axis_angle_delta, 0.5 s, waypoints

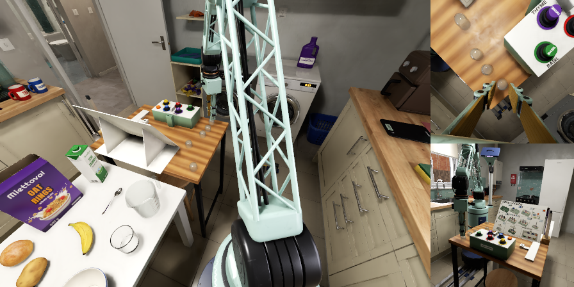R 687 -448 72, 0 0 -100, 91 -42 0, 39. Base. Camera 39 152 659, 52 -51 -69, -70 -71 0

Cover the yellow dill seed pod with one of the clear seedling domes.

position: 0.0 0.0 -3.9; rotation: -0.86 0.26 -0.45 0.1; gripper: 5.1
base: 0.0 0.0 0.0
